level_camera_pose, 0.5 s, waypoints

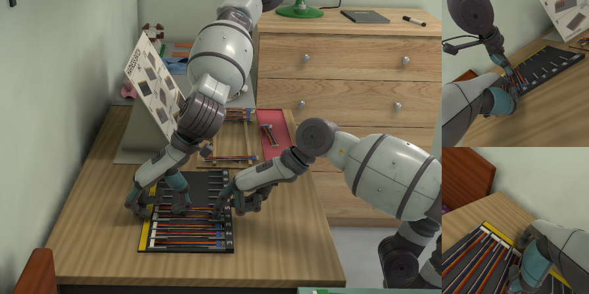R -117 688 1095, 11 99 1, -99 11 -11, 28, tips 24 24 133, 24 92 135, 8 54 93. L 84 683 1076, -7 100 1, 100 6 2, 0, tips 44 -96 117, 40 -135 150, 7 -50 81. Base. Camera 697, 1 42 91, 100 -3 0
R471672524511599501401511489028t500500500i500500500m500500500 L521671519493600501600506502000t500500500i500500500m500500500 B500500500

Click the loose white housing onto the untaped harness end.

R471673524510600500401510489028 L522675519502600499600498503000i498518504
